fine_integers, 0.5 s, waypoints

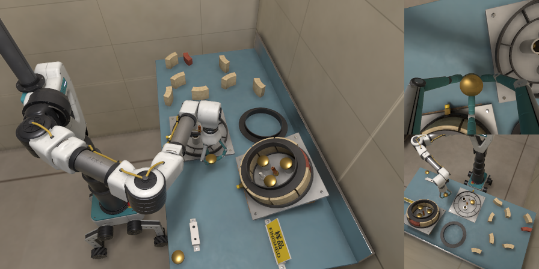R 562 -157 108, 0 0 -100, 68 73 -1, 43, tips 0 -28 199, 23 14 199, -25 14 199. Base. Camera 448 -791 1086, 8 62 -78, 98 -18 -4
56226,-15728,10825,-11438,-29226,81,4267,0,-2777,19875,2275,1430,19921,-2461,1450,19886,0,0,0

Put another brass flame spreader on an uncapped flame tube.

59213,681,10872,-11551,-29137,2,2779,0,-1600,19561,670,342,19420,-913,567,19423,0,2,0
